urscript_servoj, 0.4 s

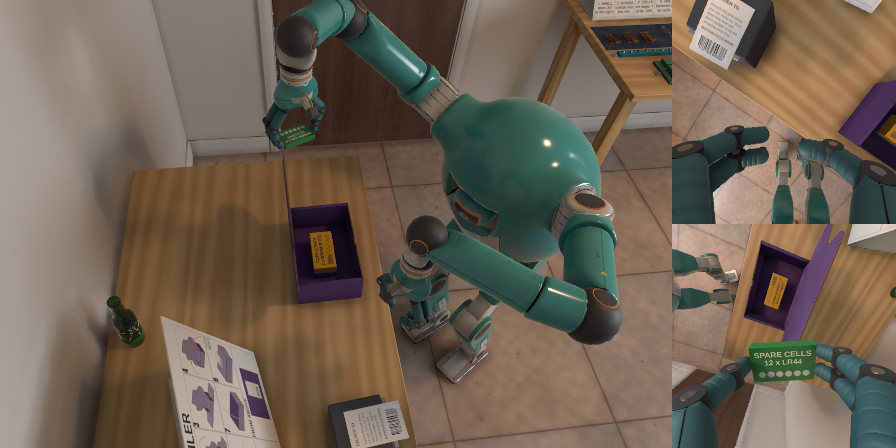R joints 168 66 -110 71 126 -111 43, 504 -241 382, 1 -6 -100, 99 -11 1, 66, tips 0 -42 145, 12 40 146, -12 40 146. L joints 131 65 -76 103 -77 94 -20, 517 138 182, 13 1 -99, 4 -100 -1, 28, tips 0 23 129, 12 -22 130, -12 -22 131. Torso joints 360. Base. Camera 972 482 1172, -39 -48 -79, -80 60 3
servoj([2.9346, 1.1470, -1.9123, 1.2475, 2.2049, -1.9460, 0.7526]) # right
rq_move(123) # right
set_thumb([0.000, -0.042, 0.145]) # right
set_index([0.012, 0.040, 0.146]) # right
set_middle([-0.012, 0.040, 0.146]) # right
servoj([2.2789, 1.1414, -1.3347, 1.7986, -1.3442, 1.6418, -0.3530]) # left
rq_move(199) # left
set_thumb([0.000, 0.023, 0.129]) # left
set_index([0.012, -0.022, 0.130]) # left
set_middle([-0.012, -0.022, 0.131]) # left
set_torso([0.360])
set_base([0.000, 0.000, 0.0000])

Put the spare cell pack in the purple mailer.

servoj([2.8516, 1.0830, -1.7557, 1.3982, 2.2041, -1.8599, 0.6368]) # right
rq_move(153) # right
set_thumb([0.000, -0.033, 0.144]) # right
set_index([0.012, 0.033, 0.146]) # right
set_middle([-0.012, 0.030, 0.145]) # right
servoj([2.2781, 1.1402, -1.3354, 1.7983, -1.3446, 1.6412, -0.3526]) # left
rq_move(198) # left
set_index([0.012, -0.022, 0.131]) # left
